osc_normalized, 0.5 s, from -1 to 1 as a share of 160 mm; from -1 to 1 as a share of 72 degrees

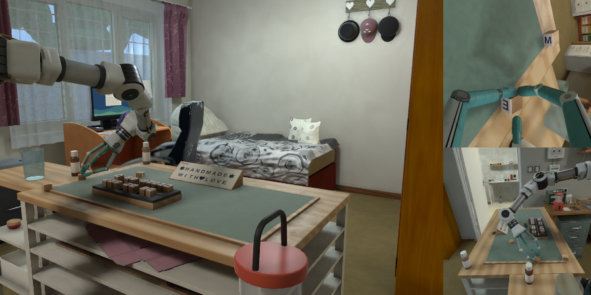R 525 -325 43, -13 72 -68, 39 67 63, 26, tips 0 -7 199, 6 3 200, -39 22 200. Base. Camera -1010 -601 398, 97 -18 -17, -19 -98 0

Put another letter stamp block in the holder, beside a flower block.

[0.008, 0.000, -0.050, 0.000, 0.000, 0.000, 0.71, 0.000, 0.000, 0.000, 0.000, 0.000, 0.000, 0.000, 0.000, 0.000, 0.000, 0.000, 0.000]
